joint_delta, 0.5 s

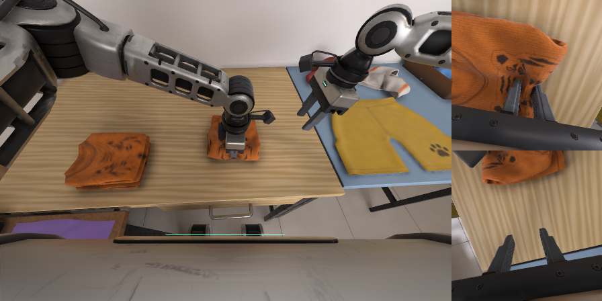R joints 99 60 -101 112 99 -78 -40, 407 -223 918, 0 17 -98, 100 1 0, 43. L joints 94 7 -113 99 90 -67 -1, 365 -26 820, 1 0 -100, -100 4 -1, 20. Torso joints 371. Base. Head 0 58. Camera 108 0 1229, 53 0 -85, 0 -100 0

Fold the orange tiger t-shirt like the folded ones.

R500499500499501500499500 L495498500482505498482487 B500500500 E500500
